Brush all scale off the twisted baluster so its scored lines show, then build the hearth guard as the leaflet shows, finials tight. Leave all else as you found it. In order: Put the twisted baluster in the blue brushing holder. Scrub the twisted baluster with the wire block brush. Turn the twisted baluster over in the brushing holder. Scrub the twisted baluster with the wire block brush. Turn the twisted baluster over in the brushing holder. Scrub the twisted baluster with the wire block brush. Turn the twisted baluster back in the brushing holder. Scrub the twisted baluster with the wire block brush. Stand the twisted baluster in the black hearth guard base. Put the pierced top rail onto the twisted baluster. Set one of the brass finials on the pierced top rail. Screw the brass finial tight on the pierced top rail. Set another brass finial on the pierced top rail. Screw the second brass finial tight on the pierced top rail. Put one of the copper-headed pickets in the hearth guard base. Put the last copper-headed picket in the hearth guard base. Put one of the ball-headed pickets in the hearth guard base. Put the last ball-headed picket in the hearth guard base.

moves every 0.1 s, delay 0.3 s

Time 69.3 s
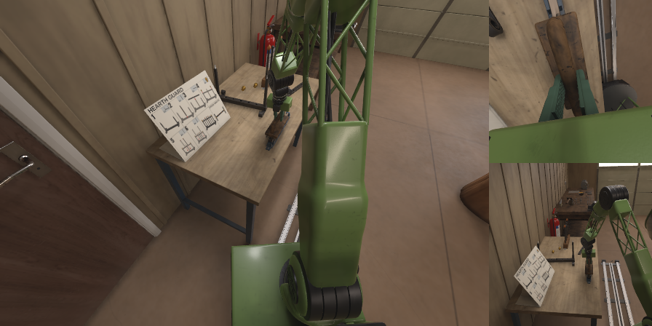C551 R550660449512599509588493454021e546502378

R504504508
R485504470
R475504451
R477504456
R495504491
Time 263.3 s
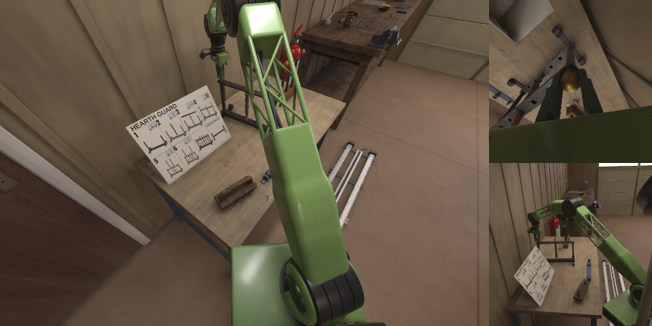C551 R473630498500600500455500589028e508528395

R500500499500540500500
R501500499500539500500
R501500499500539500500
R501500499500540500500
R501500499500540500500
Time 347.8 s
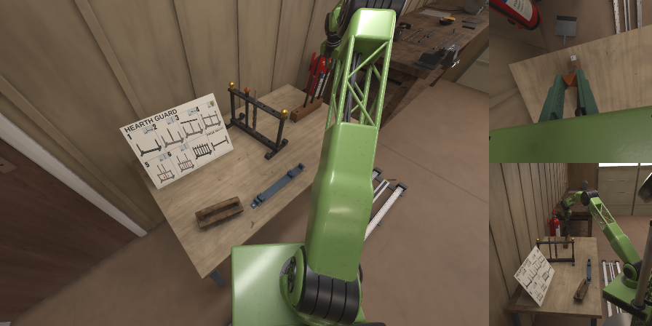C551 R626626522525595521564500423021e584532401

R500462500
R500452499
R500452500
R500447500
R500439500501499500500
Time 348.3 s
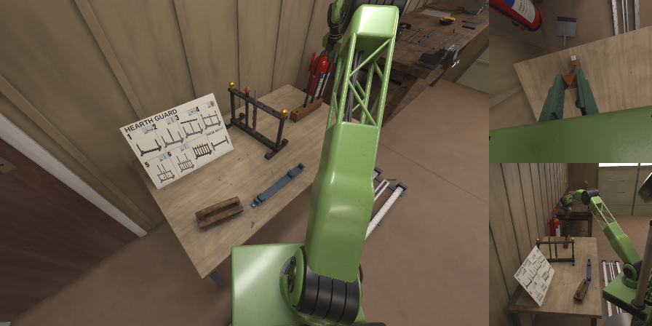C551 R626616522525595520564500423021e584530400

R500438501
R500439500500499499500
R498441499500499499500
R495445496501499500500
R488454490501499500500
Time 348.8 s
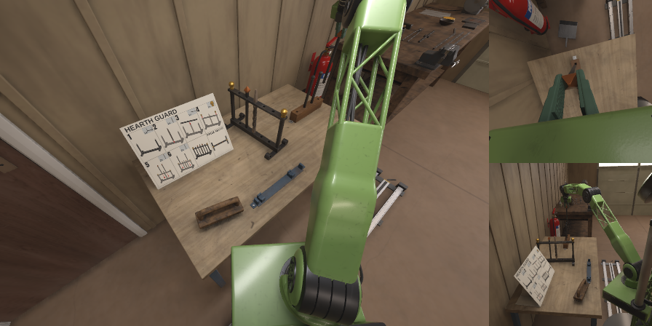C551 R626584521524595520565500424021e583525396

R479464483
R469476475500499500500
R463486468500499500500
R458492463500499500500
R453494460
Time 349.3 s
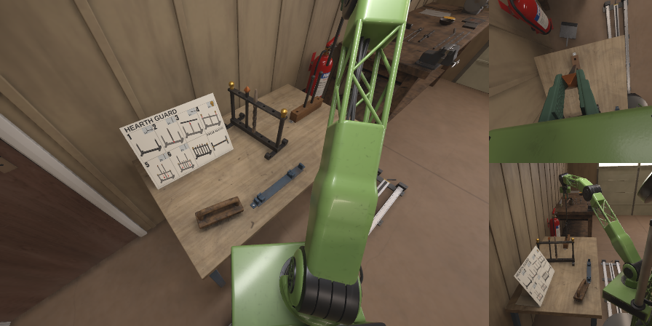C551 R619559515524595521566500425021e580520392

R452496460499499500500
R452497460
R452497459500499501500
R453496459500499501500
R453495459499499500500
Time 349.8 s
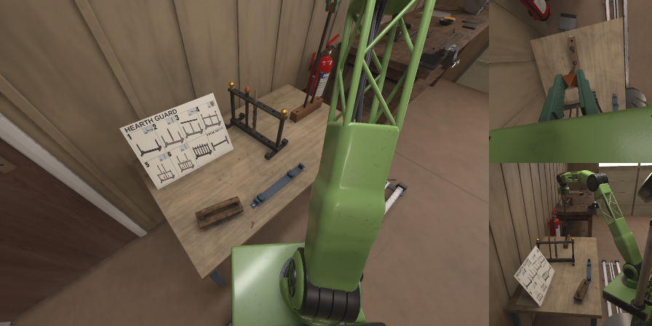C551 R597557497525594522568500426021e566496368

R452497461499499500500
R452497460
R453496460500499501500
R453497460
R453497460499499500500
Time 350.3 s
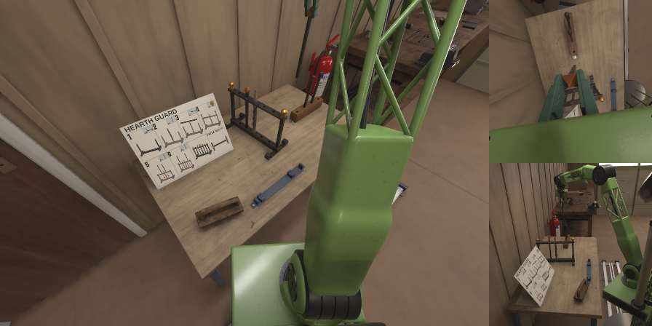C551 R567556472524594523569500428021e553480346

R452496460
R453498461499499500500
R460506466500498500500
R468516473
R481529485
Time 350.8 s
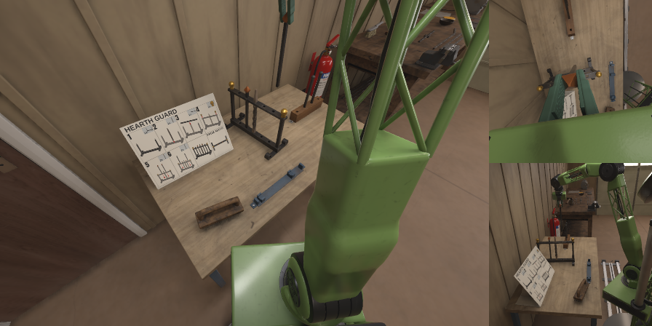C551 R541554450524594523570500429021e543472325

R493536495
R500526500
R500508499
R500499499
hold
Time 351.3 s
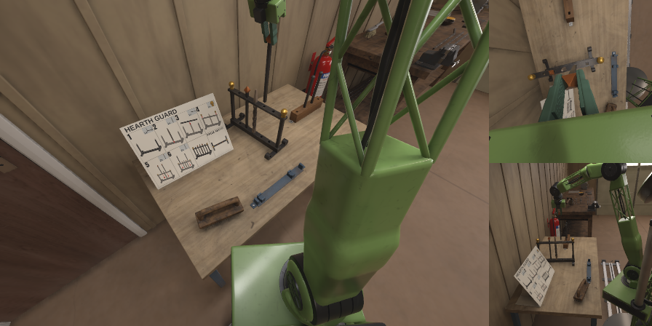C551 R529568440523594523571500430021e539469318

hold
hold
R499503500
R499506500
R499507500
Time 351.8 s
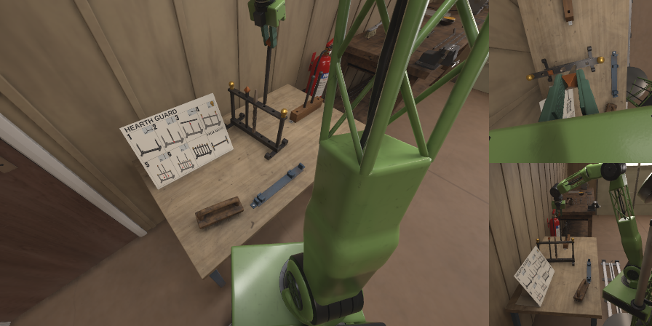C551 R529569440523595523571500430021e539470320

R499506499
R500505499
R500504500
hold
hold
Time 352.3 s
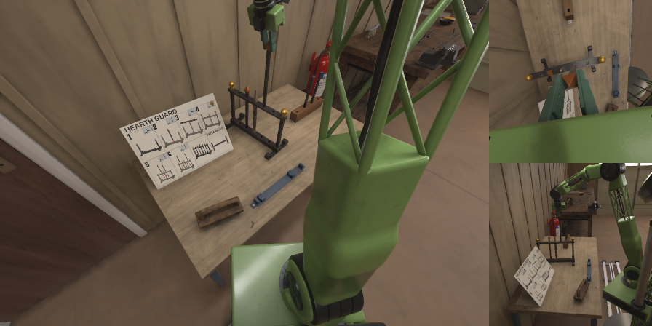C551 R529572440523594523571500430021e539470320

hold
hold
R500510500
R500522500
R500533500
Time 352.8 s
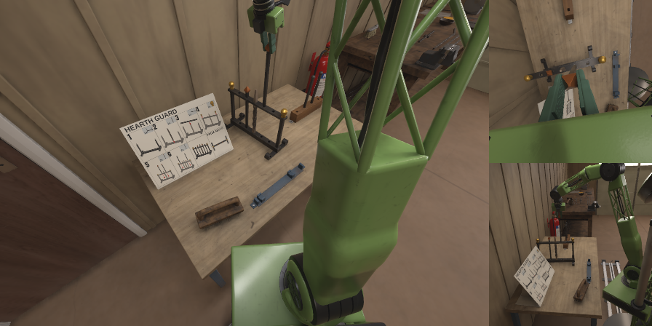C551 R529573440523595523571500430021e538470321

R501538499500500501500
R501542499
R500543500
R500542500
R500541499
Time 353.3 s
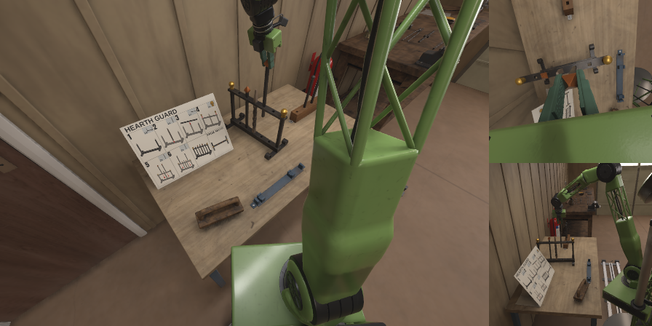C551 R529590440522595523571500430021e537472326

R501541499
R501539499
R500523499
R500506499
R500498499
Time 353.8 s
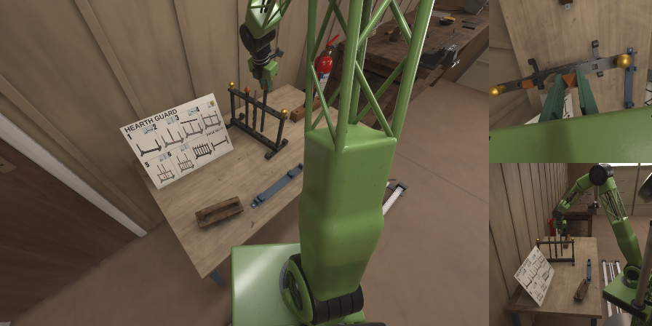C551 R530614440522595523571500430021e535478339

hold
hold
hold
R500502500
R500505500
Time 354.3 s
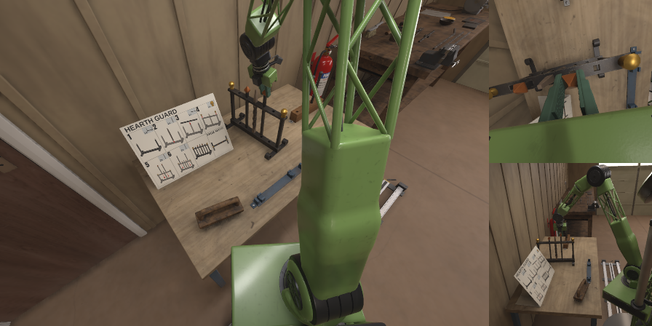C551 R530618440522595523571500430021e534480342

R500505500
R500504499
R500504499500500501500
R500505500
hold
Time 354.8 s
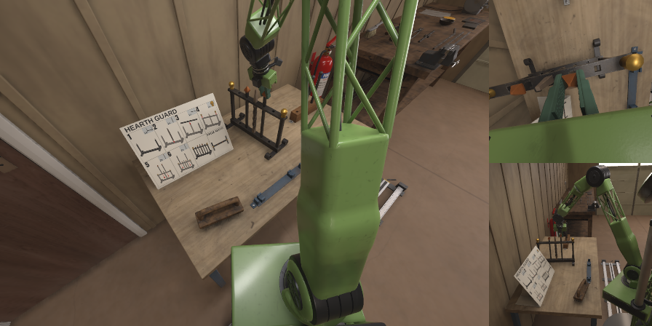C551 R530620440522595523571500430021e534480344

hold
hold
R500505499
R500510499
R500510500
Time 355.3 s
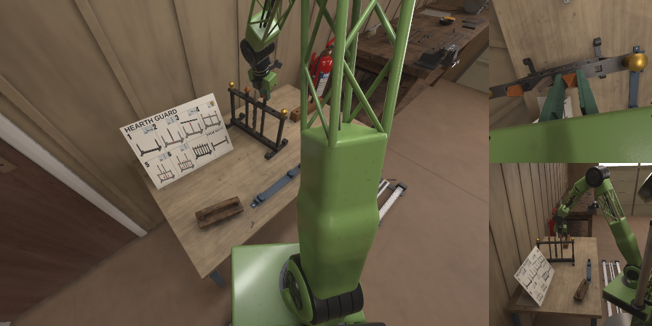C551 R530622440522595523571501430021e534481345

R500505500
hold
hold
hold
R500500500500500500514
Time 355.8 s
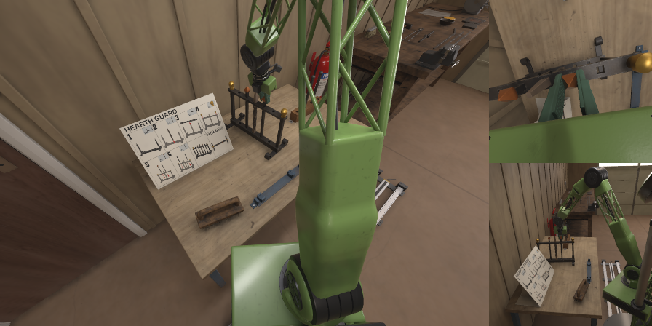C551 R530626440522595523571501430021e533482347

hold
hold
hold
hold
hold
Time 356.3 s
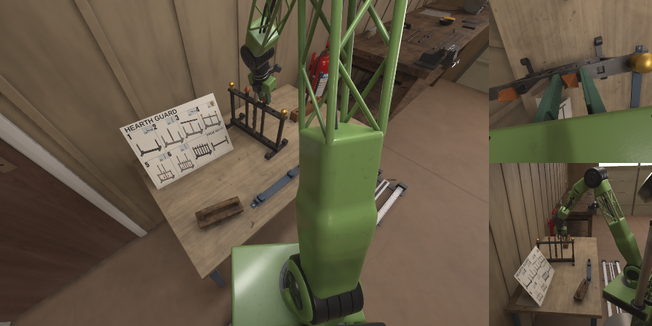C551 R530626440522595523571501430032e533482347

hold
hold
R500501500
hold
hold
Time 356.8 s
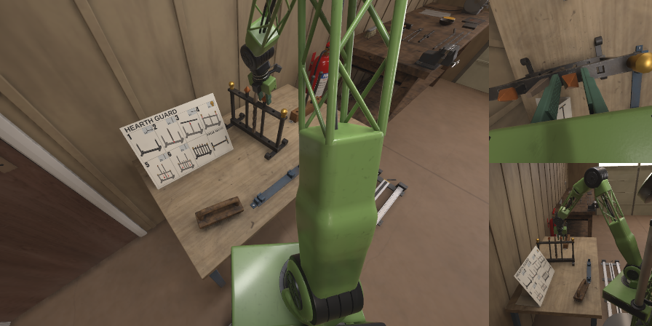C551 R530626440522595523571501430035e533482347

hold
R496482496
R493463492500500500503
R496453494
R504457503499501500500
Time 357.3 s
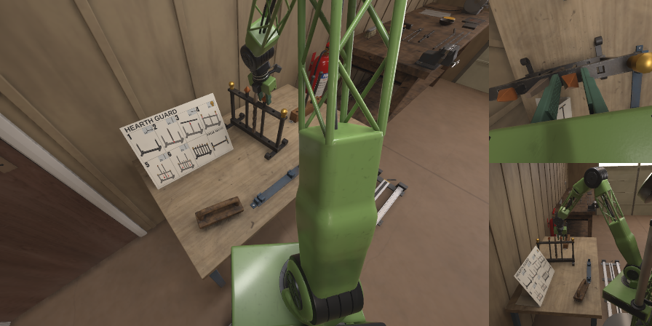C551 R530626440522595523571501430035e533482347

R521475517499502500500
R537494531
R544508540499502500500
R546508540
R547508540500502500500
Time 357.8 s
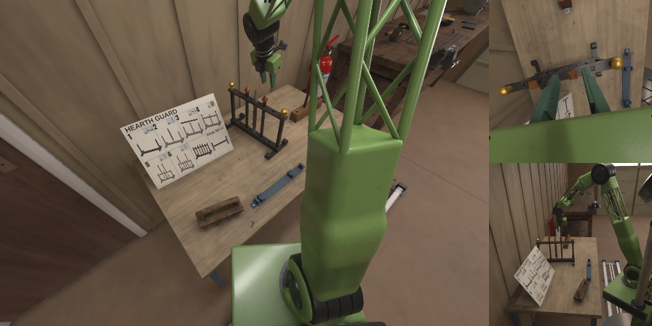C551 R534606443522595522570501429038e537477337

R547509540
R547509541501501500500
R547509540501502500500
R546509540500502499500
R546508541500502499500
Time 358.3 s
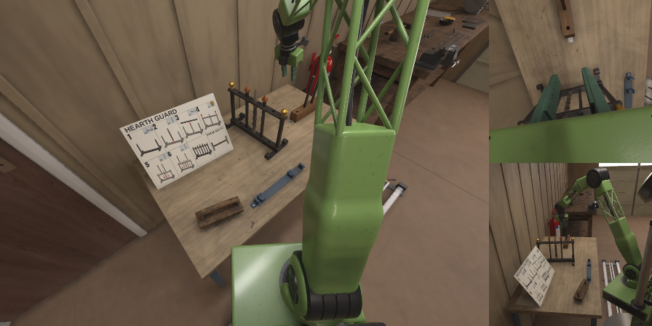C551 R557610463522595520568500427038e547485354

R547509541
R546510539500501500500
R538514533500501500500
R529517526501501500500
R516511514
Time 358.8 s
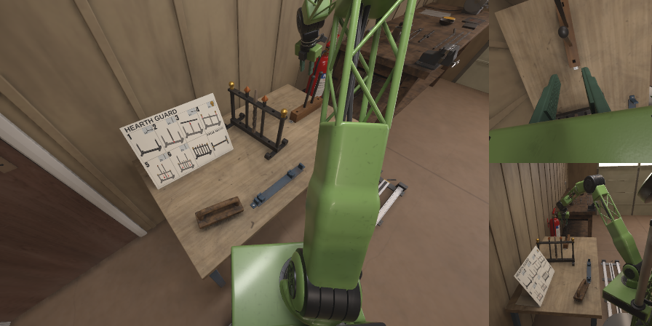C551 R583614485522596519566500424038e560498372

R505504504
hold
hold
R502509502
R505519504
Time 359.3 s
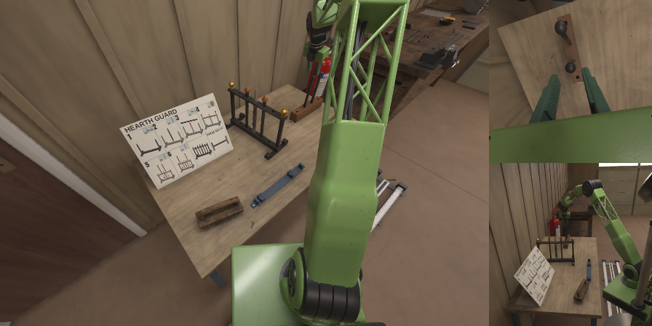C551 R596620497522596519565500424038e568508383

R507524506
R506521505500501499500
R504513503
R501506501500500500500
hold
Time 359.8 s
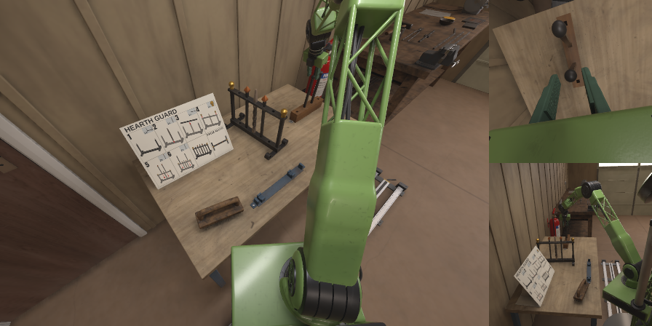C551 R598627498522596519565500424038e569511386

hold
R500500500500500500461
hold
hold
hold
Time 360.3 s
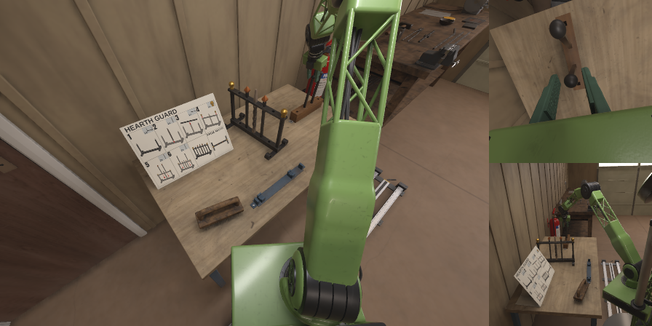C551 R599631499523595519564500423038e570513388

hold
hold
hold
hold
R500482500
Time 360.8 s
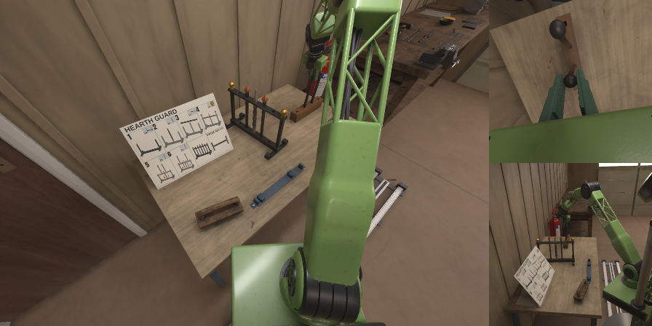C551 R599631499523595519564500423021e570513388

R500463500
R498455499
R493458498
R476464493500499500500
R459466488
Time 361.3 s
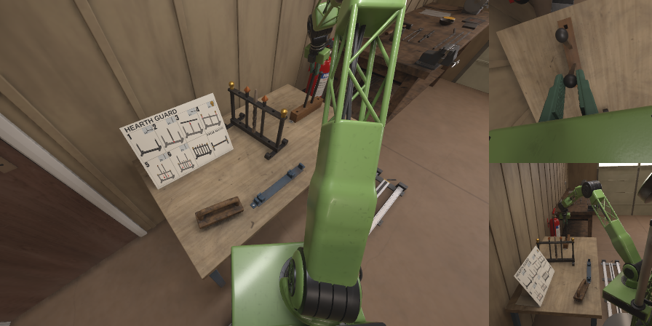C551 R599620499523595519564500423021e569510385

R450470485500499500500
R449472484500498500500
R449471484
R449471484500499500500
R449472484500499500500
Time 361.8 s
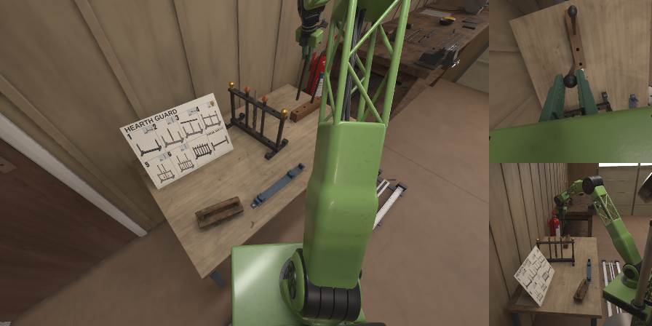C551 R580602493523595519565500424021e560500375

R448472484500498500500
R448471484
R449471484500499501500
R449471485500499501500
R449472485500499500500
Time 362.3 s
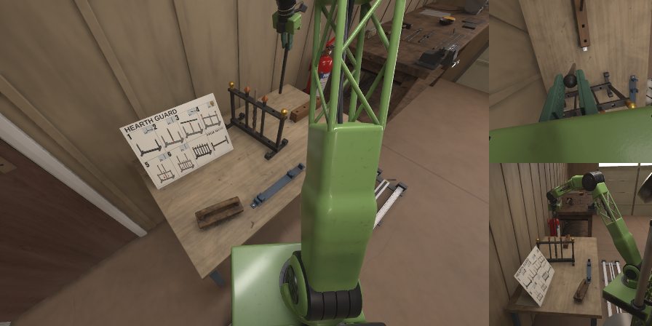C551 R554588485522595520568500426021e546491363

R448472484500498500500
R449471484
R449472484500499500500
R450475485500498500500
R457486487
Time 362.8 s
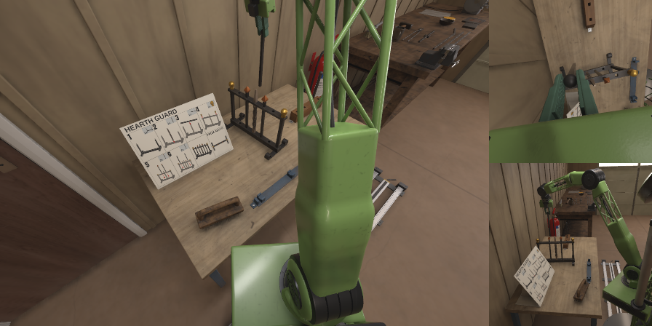C551 R526572476522595521569500428021e534486353

R468503491500499501500
R483523496
R495533499500499500500
R500523500
R500507499
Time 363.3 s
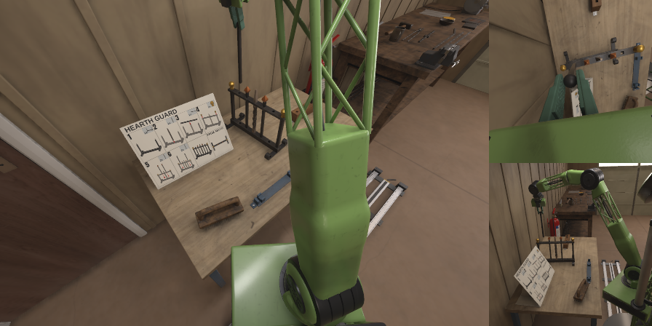C551 R501564469521595521571500430021e524484347

hold
hold
R500503499
R499506498
R499506498
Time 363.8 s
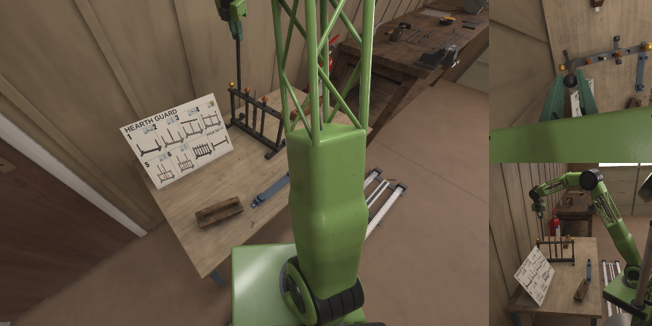C551 R500573469521596521572500430021e523485349

R500506499
R500505500
R499504500
R500502499
hold
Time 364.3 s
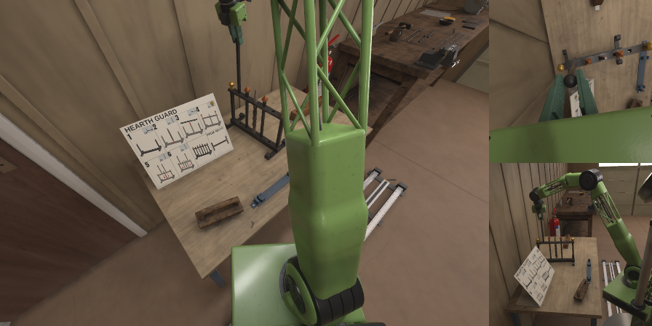C551 R499576468521595521572500430021e523485349

hold
hold
R500510500
R500522499
R500533500
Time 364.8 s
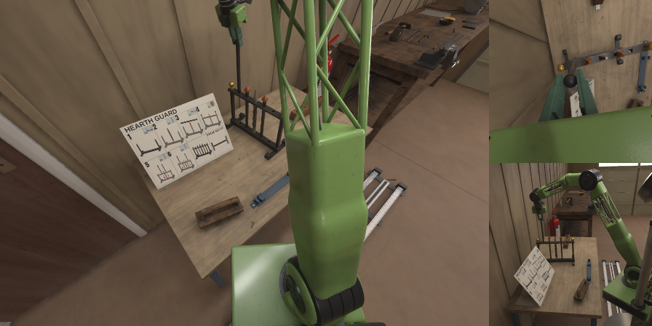C551 R499578468520596521572500430021e522485349

R500538500499500500500
R500543500
R500543500
R501541499
R501542500
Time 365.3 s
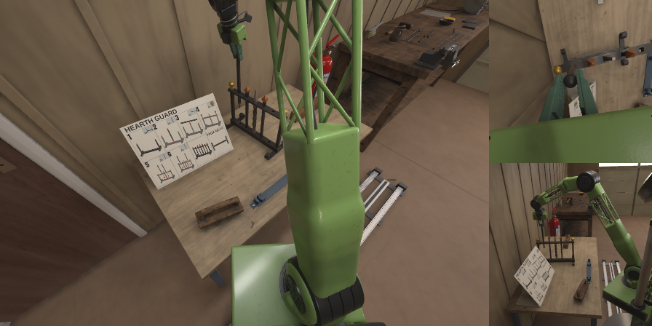C551 R499594468520596521572500430021e521488353

R501542500
R500539500
R500523500
R500506499
hold
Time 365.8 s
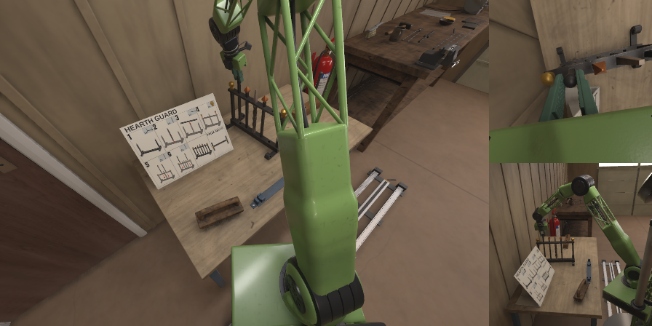C551 R500616468520596521572500430021e518494362

hold
R500502500
R500505500
R500506500
R500504499
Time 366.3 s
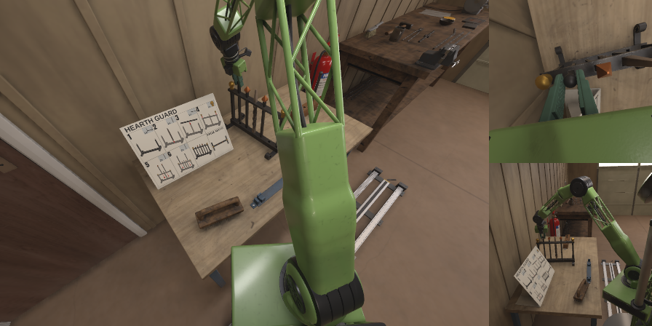C551 R500622468520596521572500430021e517496365

R500503499
R500504500
hold
hold
hold
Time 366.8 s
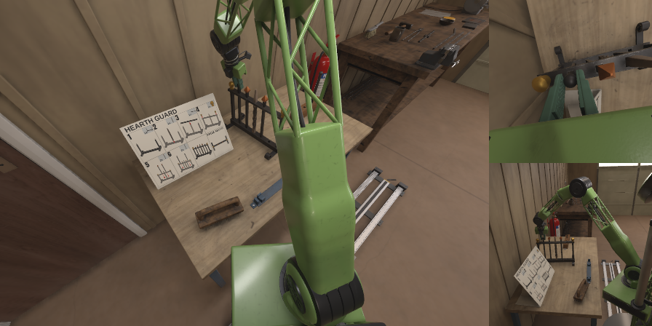C551 R500625468520596521572500430021e517497366

hold
R500505499
R500511499
R501510500
R501505500
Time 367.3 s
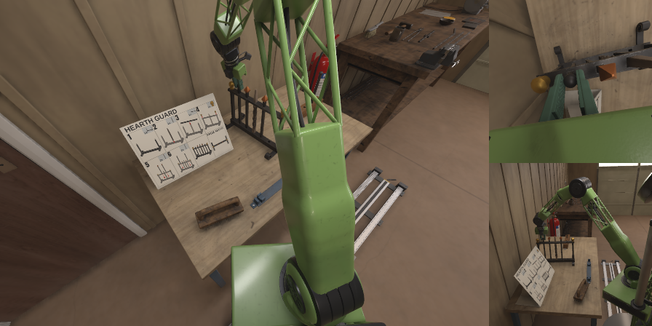C551 R500626468520596521572500430021e517498367

R500502499
R500501499
hold
hold
R500500500500500500515
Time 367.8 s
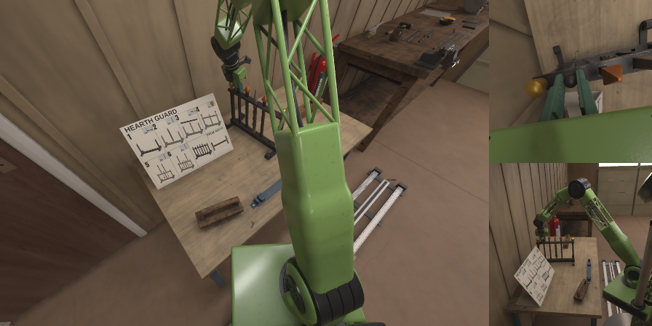C551 R500630468520596521572500430021e516499368

hold
hold
hold
hold
hold
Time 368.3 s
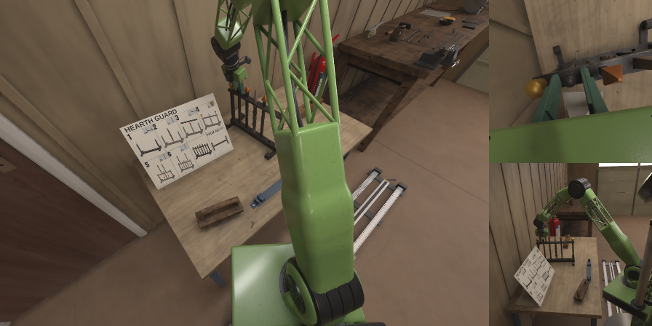C551 R500630468520596521572500430036e516499368

R497481496
R495463494500500500503
R503456497500501500503
R515464505
R533480512500501500500
